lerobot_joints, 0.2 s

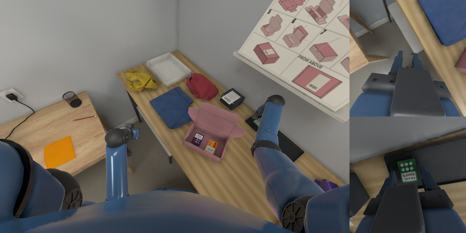R joints 26 38 54 -8 -79 29, 626 -512 42, 15 -22 -97, -82 -58 1, 66. L joints 9 -17 137 5 -85 -8, 430 250 134, 57 0 -82, 0 -100 0, 28. Torso joints 685. Base. Camera 100 6 799, 55 5 -83, 9 -100 0
{"right_j1.pos": 25.8, "right_j2.pos": 37.9, "right_j3.pos": 53.7, "right_j4.pos": -7.6, "right_j5.pos": -78.5, "right_j6.pos": 29.4, "right_grip.pos": 70, "left_j1.pos": 8.8, "left_j2.pos": -16.9, "left_j3.pos": 136.5, "left_j4.pos": 5.2, "left_j5.pos": -85.0, "left_j6.pos": -7.6, "left_grip.pos": 30, "t1.pos": 685.5, "forward.pos": 0.0, "left.pos": 0.0, "turn_left.pos": 0.0}

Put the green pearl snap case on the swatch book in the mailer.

{"right_j1.pos": 25.8, "right_j2.pos": 38.2, "right_j3.pos": 50.1, "right_j4.pos": -7.7, "right_j5.pos": -75.1, "right_j6.pos": 29.9, "right_grip.pos": 70, "left_j1.pos": 8.9, "left_j2.pos": -16.9, "left_j3.pos": 136.5, "left_j4.pos": 5.2, "left_j5.pos": -85.0, "left_j6.pos": -7.6, "left_grip.pos": 30, "t1.pos": 685.5, "forward.pos": 0.0, "left.pos": 0.0, "turn_left.pos": 0.0}
